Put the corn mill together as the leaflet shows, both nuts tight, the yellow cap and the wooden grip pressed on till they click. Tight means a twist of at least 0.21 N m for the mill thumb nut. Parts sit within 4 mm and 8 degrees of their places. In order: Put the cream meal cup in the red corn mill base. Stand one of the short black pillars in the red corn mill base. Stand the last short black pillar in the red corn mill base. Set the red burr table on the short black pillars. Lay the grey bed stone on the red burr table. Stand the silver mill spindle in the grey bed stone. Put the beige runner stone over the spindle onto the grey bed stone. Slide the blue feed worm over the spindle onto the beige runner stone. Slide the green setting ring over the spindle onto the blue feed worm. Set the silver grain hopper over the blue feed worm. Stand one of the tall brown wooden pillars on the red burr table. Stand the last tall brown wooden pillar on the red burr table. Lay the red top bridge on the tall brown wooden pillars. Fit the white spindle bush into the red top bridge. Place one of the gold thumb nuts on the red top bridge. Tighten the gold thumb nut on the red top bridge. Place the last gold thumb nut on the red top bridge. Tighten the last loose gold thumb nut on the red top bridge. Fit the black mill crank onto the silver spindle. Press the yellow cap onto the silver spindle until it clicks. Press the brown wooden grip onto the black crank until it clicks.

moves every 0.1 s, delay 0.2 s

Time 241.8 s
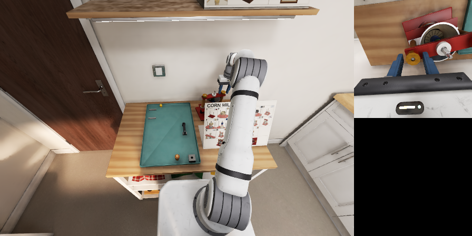C550 R581647433500600499401500490042e558559348 E498550

R500499500500445500500
R500499500500445501500
R500500500500445501500
R500500499500445500500
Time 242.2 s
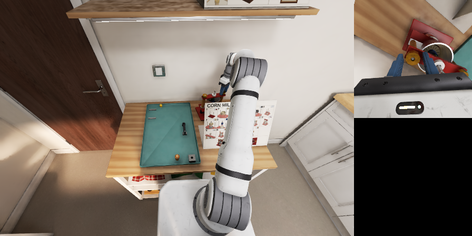C550 R581647433500600499433500426042e558559348 E498550

R500500499500445500500
R500499500500445500500
R501500500500445500500
R500500500500445500500
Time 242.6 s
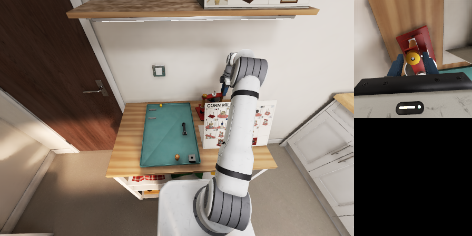C550 R580647433500600499507499400042e558559348 E498550

R500500499500446500500
R500500500500446500500
R500500500500445500500
R500500500500445500500
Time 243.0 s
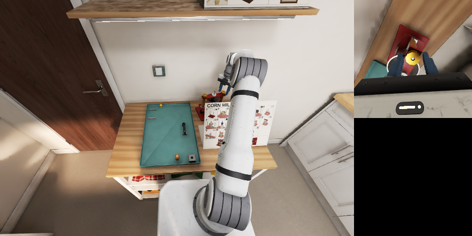C550 R581647433500600499577500436042e558559348 E498550

R500499500500445500500
R500499500500445500500
R500500499500445500500
R500500499500445500500
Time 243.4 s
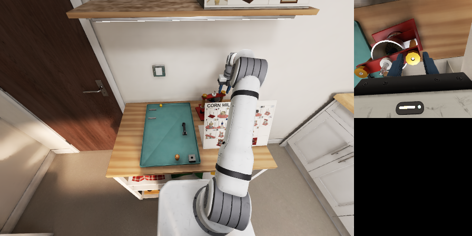C550 R581647433500600500599500511042e558559348 E498550

R500500500500445500500
R500500500500445500500
R500500500500445500500
R500499500500445500500
